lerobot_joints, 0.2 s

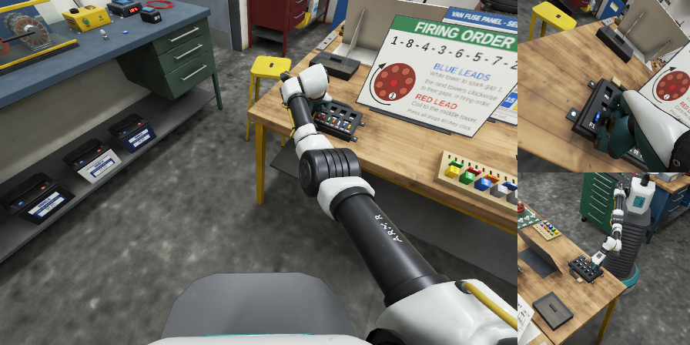R joints 67 -7 31 -28 -66 44, 738 -211 28, 0 1 -100, 83 -56 0, 7, tips 17 30 105, 18 62 105, 6 43 71, -10 40 63, -21 40 56. Torso joints 301. Base. Camera 103 -3 531, 59 -1 -81, -1 -100 0
{"j1.pos": 66.9, "j2.pos": -6.9, "j3.pos": 31.3, "j4.pos": -27.7, "j5.pos": -66.4, "j6.pos": 44.0, "grip.pos": 7, "thumb_x.pos": 17.3, "thumb_y.pos": 30.5, "thumb_z.pos": 105.2, "index_x.pos": 18.2, "index_y.pos": 61.9, "index_z.pos": 105.2, "middle_x.pos": 6.4, "middle_y.pos": 43.3, "middle_z.pos": 70.9, "ring_x.pos": -9.8, "ring_y.pos": 40.0, "ring_z.pos": 62.6, "little_x.pos": -21.2, "little_y.pos": 39.6, "little_z.pos": 56.5, "t1.pos": 301.0, "forward.pos": 0.0, "left.pos": 0.0, "turn_left.pos": 0.0}

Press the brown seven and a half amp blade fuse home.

{"j1.pos": 67.0, "j2.pos": -6.8, "j3.pos": 31.1, "j4.pos": -27.7, "j5.pos": -66.2, "j6.pos": 44.0, "grip.pos": 18, "thumb_x.pos": 17.3, "thumb_y.pos": 24.5, "thumb_z.pos": 107.2, "index_x.pos": 16.2, "index_y.pos": 70.9, "index_z.pos": 109.2, "middle_x.pos": 6.4, "middle_y.pos": 43.3, "middle_z.pos": 73.6, "ring_x.pos": -9.9, "ring_y.pos": 40.0, "ring_z.pos": 64.2, "little_x.pos": -21.4, "little_y.pos": 39.5, "little_z.pos": 59.2, "t1.pos": 301.0, "forward.pos": 0.0, "left.pos": 0.0, "turn_left.pos": 0.0}
